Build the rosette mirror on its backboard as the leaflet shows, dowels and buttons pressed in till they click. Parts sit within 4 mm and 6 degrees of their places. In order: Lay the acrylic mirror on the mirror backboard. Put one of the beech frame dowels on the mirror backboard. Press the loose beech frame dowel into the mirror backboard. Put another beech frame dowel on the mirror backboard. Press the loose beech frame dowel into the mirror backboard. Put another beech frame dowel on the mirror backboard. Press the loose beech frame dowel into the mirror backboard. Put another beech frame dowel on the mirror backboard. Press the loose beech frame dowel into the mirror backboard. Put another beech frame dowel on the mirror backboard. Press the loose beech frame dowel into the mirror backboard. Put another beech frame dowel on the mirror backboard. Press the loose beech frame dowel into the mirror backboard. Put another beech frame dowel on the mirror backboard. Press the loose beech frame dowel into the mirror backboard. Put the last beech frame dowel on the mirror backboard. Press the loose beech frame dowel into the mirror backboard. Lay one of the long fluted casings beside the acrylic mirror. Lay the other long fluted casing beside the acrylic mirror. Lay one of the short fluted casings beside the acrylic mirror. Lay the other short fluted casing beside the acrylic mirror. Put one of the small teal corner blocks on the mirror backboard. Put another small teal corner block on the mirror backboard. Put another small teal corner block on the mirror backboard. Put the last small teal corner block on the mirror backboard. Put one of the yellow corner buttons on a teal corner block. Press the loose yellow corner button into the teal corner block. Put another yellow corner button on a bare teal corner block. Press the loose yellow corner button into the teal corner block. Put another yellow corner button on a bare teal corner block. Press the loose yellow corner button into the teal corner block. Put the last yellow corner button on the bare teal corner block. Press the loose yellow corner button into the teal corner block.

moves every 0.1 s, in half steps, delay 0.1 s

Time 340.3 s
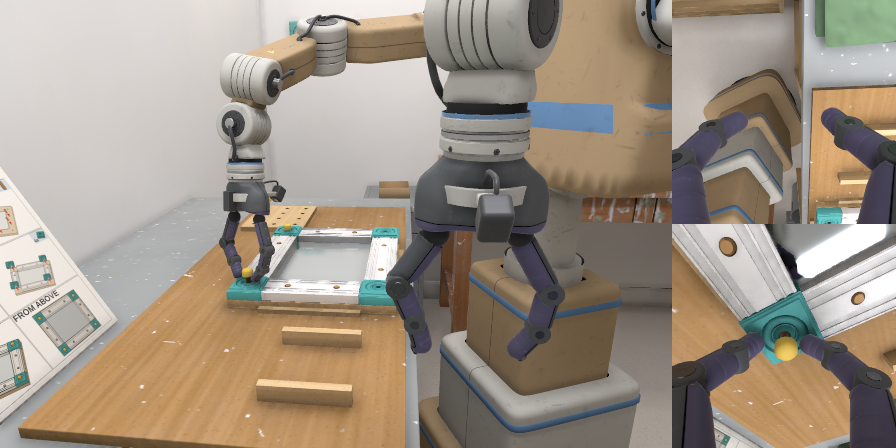C518 R461578428496598483578492438028t500476646i500520647e494490481 L524553332500600500401500515058t500538646i500463646e567463308

R506474500506500508500t500503500
R506472500508500509500
R503480503
Rt500501500
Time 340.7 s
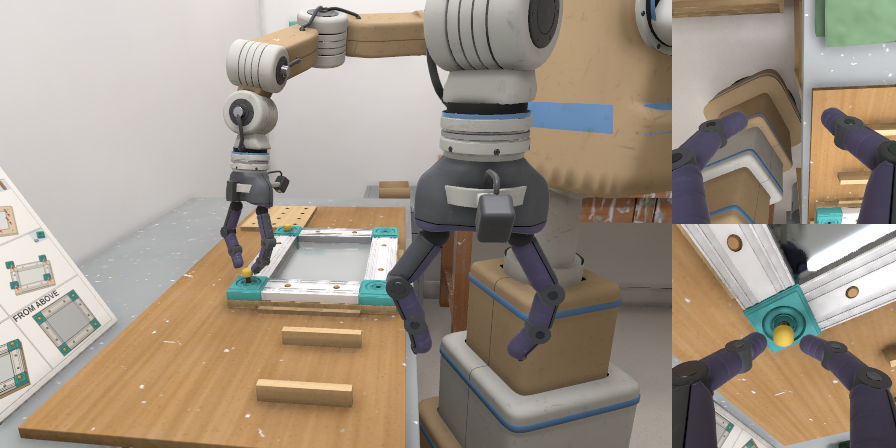C518 R461573428491599488578500438025t500478646i500520647e495486480 L524553332500600500401500515058t500538646i500463646e568463308

hold
Rt500505500i500495500
Rt500505500
R504498501t500505500i500495500
